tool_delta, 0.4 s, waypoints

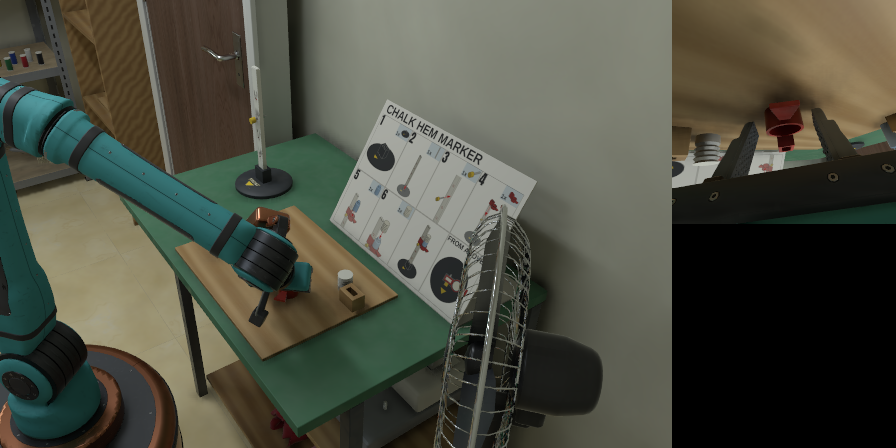R -91 782 936, 9 76 64, -99 0 15, 61. Camera 1611, 0 56 83, 100 0 0

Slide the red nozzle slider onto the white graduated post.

R502500502500501500460
